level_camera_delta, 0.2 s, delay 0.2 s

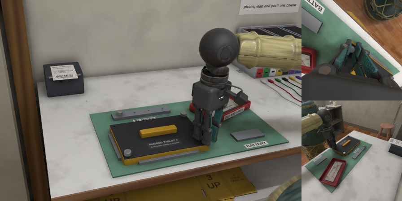R 161 463 694, 0 100 0, -74 0 -67, 13. Camera 513, 2 47 88, 100 -5 0

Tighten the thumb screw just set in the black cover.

R500500500499595500495
